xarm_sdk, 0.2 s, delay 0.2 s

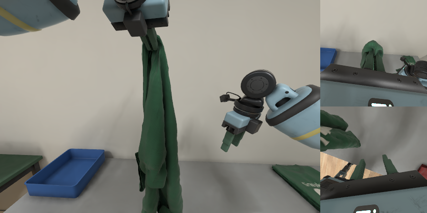R 498 -210 459, 18 12 -98, 56 -83 0, 51. L 470 45 761, 89 -15 -44, -17 -99 0, 5. Base. Head 3 14. Camera 120 5 683, 97 5 -25, 5 -100 0
right.set_servo_cartesian([498.5, -209.7, 458.5, 179.8, -12.2, 34.4])
right.set_gripper_position(391)
left.set_servo_cartesian([470.3, 45.3, 761.1, -179.9, -64.1, -10.0])
left.set_gripper_position(38)
base.move(0.0, 0.0, 0.0)
head.move(3.0, 14.3)

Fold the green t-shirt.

right.set_servo_cartesian([498.3, -209.9, 458.2, 179.8, -12.2, 34.4])
left.set_servo_cartesian([500.8, 45.1, 717.0, -180.2, -61.3, -9.6])
left.set_gripper_position(26)
base.move(-0.1, 0.1, 0.0)
